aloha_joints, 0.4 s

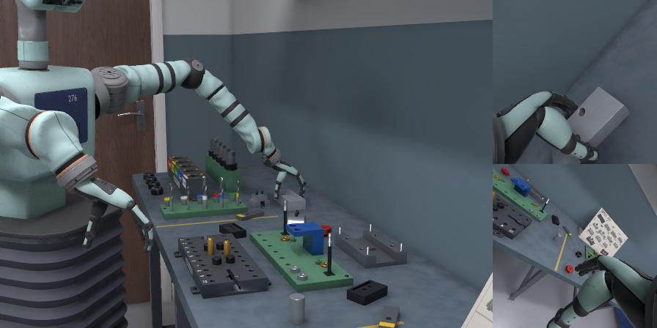R joints 96 101 -107 128 78 -42 55, 423 -328 186, 0 0 -100, 97 26 0, 81, tips 13 -10 103, 18 89 104, 3 90 105. L joints 72 90 -119 78 63 -17 83, 433 637 31, 0 0 -100, -81 -58 0, 68, tips 13 1 105, 20 -79 105, 5 -79 105. Torso joints 311. Base. Camera 928 -1108 500, -34 92 -20, 94 34 -1
[1.260, 1.564, -2.077, 1.354, 1.096, -0.293, 1.454, 0.84, 0.013, 0.001, 0.105, 0.020, -0.079, 0.105, 0.005, -0.079, 0.105, 1.682, 1.771, -1.864, 2.227, 1.369, -0.733, 0.956, 1.00, 0.013, -0.010, 0.103, 0.018, 0.089, 0.104, 0.003, 0.090, 0.105, 0.311, 0.000, 0.000, 0.000]

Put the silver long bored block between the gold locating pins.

[1.233, 1.551, -2.058, 1.344, 1.062, -0.289, 1.487, 0.84, 0.013, 0.001, 0.105, 0.020, -0.079, 0.105, 0.005, -0.080, 0.105, 1.682, 1.771, -1.864, 2.227, 1.369, -0.733, 0.956, 1.00, 0.013, -0.010, 0.103, 0.018, 0.089, 0.104, 0.003, 0.090, 0.105, 0.311, 0.000, 0.000, 0.000]
